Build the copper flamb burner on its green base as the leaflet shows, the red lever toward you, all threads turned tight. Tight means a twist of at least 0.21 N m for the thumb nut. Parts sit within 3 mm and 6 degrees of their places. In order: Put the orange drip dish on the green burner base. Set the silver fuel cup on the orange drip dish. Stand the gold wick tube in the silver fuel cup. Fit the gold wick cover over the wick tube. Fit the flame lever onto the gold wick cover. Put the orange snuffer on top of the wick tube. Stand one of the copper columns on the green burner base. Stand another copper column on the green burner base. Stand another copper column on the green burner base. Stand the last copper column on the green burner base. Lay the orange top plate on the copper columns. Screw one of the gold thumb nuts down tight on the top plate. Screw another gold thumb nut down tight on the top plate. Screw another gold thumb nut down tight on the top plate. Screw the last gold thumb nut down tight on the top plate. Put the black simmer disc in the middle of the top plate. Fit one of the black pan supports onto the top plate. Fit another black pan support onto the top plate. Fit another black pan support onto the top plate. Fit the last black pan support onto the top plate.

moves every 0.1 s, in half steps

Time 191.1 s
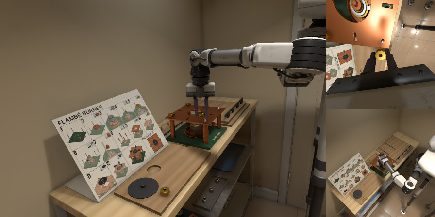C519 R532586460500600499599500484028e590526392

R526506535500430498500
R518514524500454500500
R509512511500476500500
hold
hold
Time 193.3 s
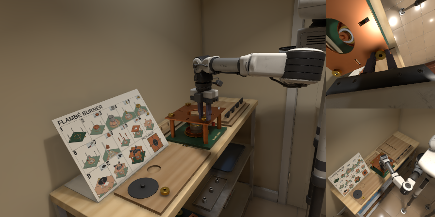C519 R535593464500600500559500419028e587532391

R500504500500624500500
R500504500500624500500
R500504500500626500500
R500504498500626500500
R500504498500626500500
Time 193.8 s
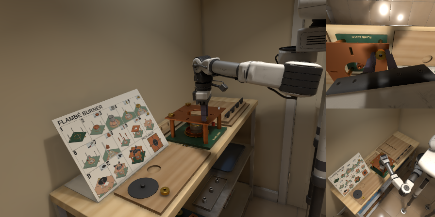C519 R535593464500600500456500410028e585540390

R500504498500624500500
R500504498500624500500
R500504498500626500500
R500504498500626500500
R500504498500626500500
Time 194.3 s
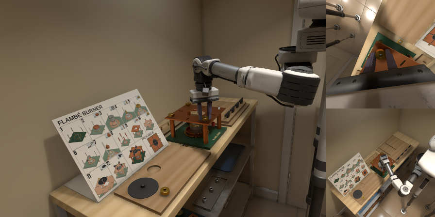C519 R535593464500600500401500486028e584546390

R500504498500624500500e500512498
R500504498500624500500e504496496
R500504498500626500500
R500504498500626500500
R500504498500626502500
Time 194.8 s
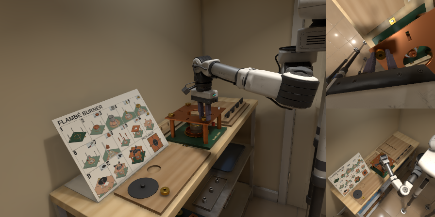C519 R535593464501600500450501587028e584548390

R500504498500624502500e504486500
R500504498500624500500e504480500
R500504498500624500500
R500504498500626500500
R500504498500618500510
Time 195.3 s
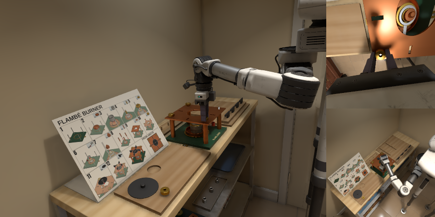C519 R535593464500600500553500585028e584548390

R500504498500578500508
hold
hold
hold
hold
R500500502500494500500
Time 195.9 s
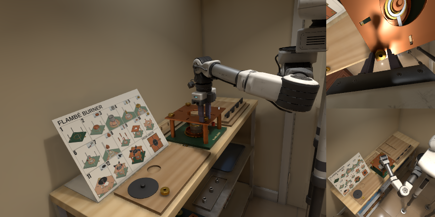C519 R535594464500600500571500570036e584550390

R500500500500454500500
R500500500500410500500
R500500500500384500500
R500500500500380500500
R500500500500380500500
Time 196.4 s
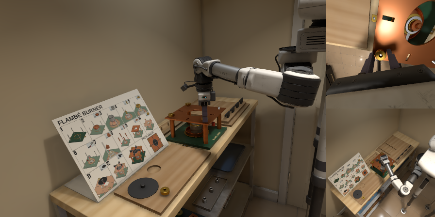C519 R535594464500600500507500600036e585546390

R500500500500380500500
R500498500500380498500
R500498500502380498500
R498500500500380500500
R500500500500378500500
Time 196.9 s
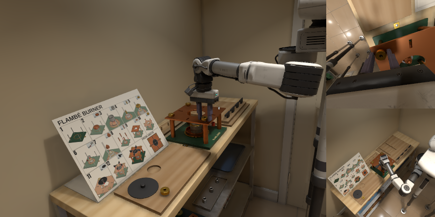C519 R535594464500600500417501555036e586539390

R500500500500378500500
R500500500500380500500
R500500500500380500500
R500500500500380500500
R500500500500380500500
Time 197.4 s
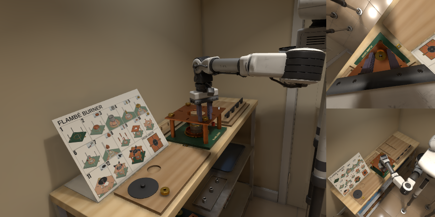C519 R535594464501600500407500464036e587531391

R500498500500380500500
R500500500500380500500
R500500500500380500500e505470507
R500500500500380500500e500502498
R500500500500380500500
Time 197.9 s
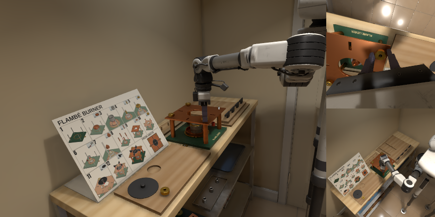C519 R535594464501600499496500400036e588525393

R500500500500380500500e500504498
R500498500500378500500e500506498
R502500502500378500500
R500500500500380500500e502496500
R500500500500380500500e500504498
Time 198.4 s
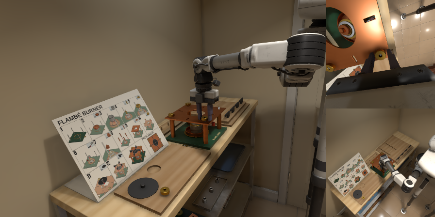C519 R535594464500600500585500447036e589524393

R500500500500388500464
R500500500500426500500
R500500500500470500500
hold
hold
R500500500500500500500
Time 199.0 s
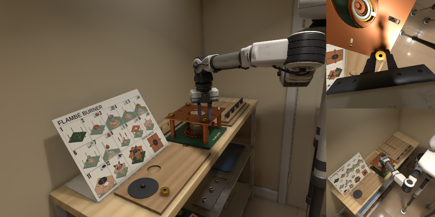C519 R535594464500600500600500498028e589523394

hold
hold
R500500500500546500500
R500500500500594500500e493536489
R500500500500620500500
R500500500500620500500
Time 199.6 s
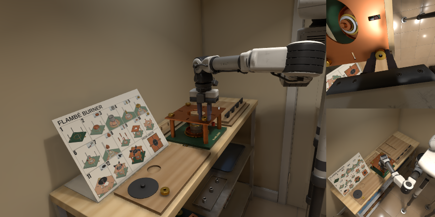C519 R535594464500600500580500440028e588528392

R500500500500620500500
R500500500500620500500
R500500500500620500500
R500500500500620500500
R500500498500620500500
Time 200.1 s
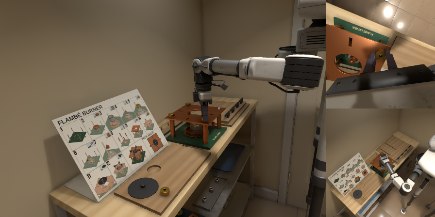C519 R535594464501600500488500401028e586536391

R500500498500622500500
R500500498500622502500
R500500498500620502500e494534499
R500500498500620500500
R500500498500620500500
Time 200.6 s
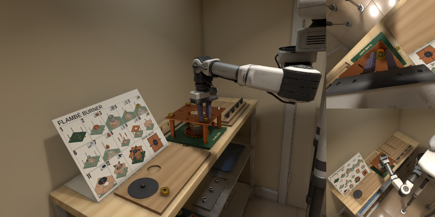C519 R535594464501600500407500462028e585544390

R500500498500620500500
R500500498500620500500
R500500498500620500500
R500500498500620502500e500508500
R500500498500620502500e506486497
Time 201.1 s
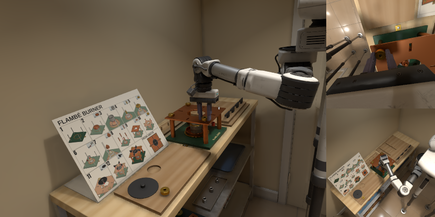C519 R535594464500600500421501561028e584548390

R500500498500622500500
R500500498500622500500
R500500498500620500500
R500500498500620502500e500512500
R500502498500620502500e506480499
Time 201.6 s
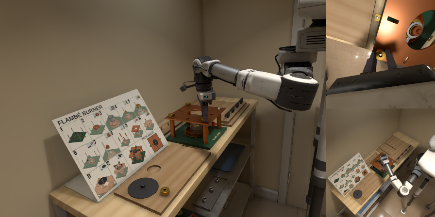C519 R535594464500600500515500599028e584549390

R500502498500620500500
R500502498500612500510
R500500498500574500508
R500500498500532500500
hold
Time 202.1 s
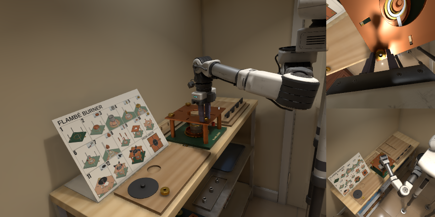C519 R535594464500600500572500569038e584549390

R500500500
hold
R500502502500492500500
R500500500500452500500
R500500500500410500500
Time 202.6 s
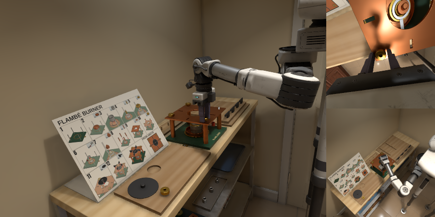C519 R535594464500600500556500583036e584548390

R500500500500384500500
R500500500500380500500
R500500500500380500500
R500500500500380498500
R500500500502378498500
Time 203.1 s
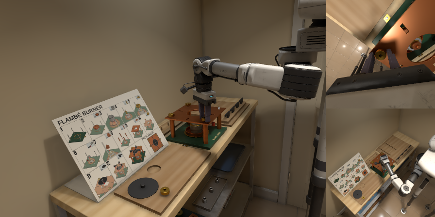C519 R535594464501600500456501590036e585542390

R500500500500378500500
R500500500500380500500
R500500500500380500500
R500500500500380500500
R500500500500380500500
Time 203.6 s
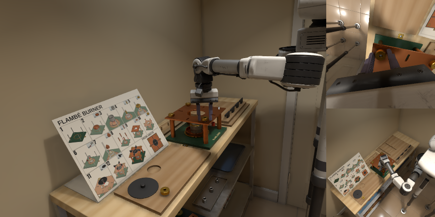C519 R535594464500600499400500505036e587535391

R500500500500380500500
R500500500500380500500
R500498500500380500500
R500500500502380500500
R500500500500378500500e506478505
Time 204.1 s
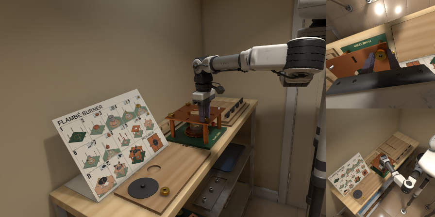C519 R535594464500600500446500416036e588526393

R500500500500378500500e500496502
R500500500500380500500
R500500500500380500500e500506496
R500500500500380500500e500504498
R500500500500380500500
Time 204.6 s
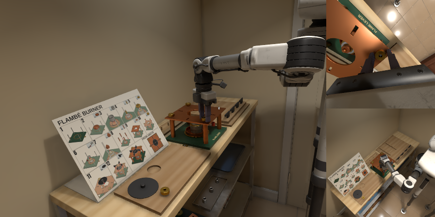C519 R535594464500600500547500412036e588525393

R500500500500380500500e500500500
R500500500500380500500e498506498
R500500500500380500500
R500500500500386500464e500502500
R502500500500426500500
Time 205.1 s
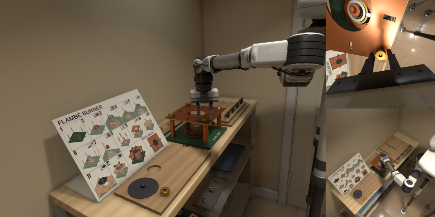C519 R535594464500600500600500493036e589524393

R500500500500470498500
R498498500500494500500
R500500500
hold
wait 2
R500500500500548500500e497522494
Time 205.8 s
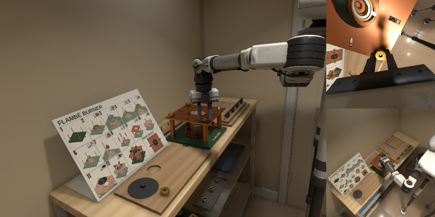C519 R535594464500600500600500499028e589525393

R500500500500596500500
R500500500500620500500
R500500500500620500500
R500500500500620500500
R500500500500620500500
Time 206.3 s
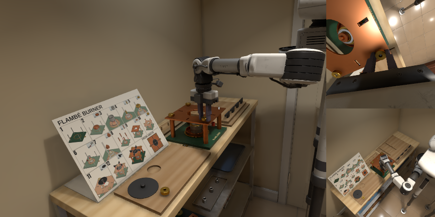C519 R535594464500600500558499419028e587533391

R500500500500622500500
R500500500500622500500
R500500498500620500500
R500500498500620500500
R500500498500620500500e494534497
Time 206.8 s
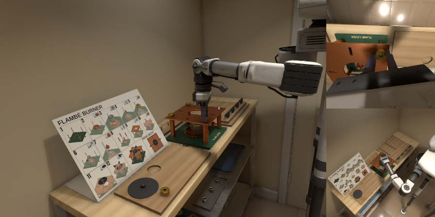C519 R535594464501600500457500410028e585540390

R500500498500622500500
R500500498500622500500
R500500498500620500500
R500500498500620500500
R500500498500620500500
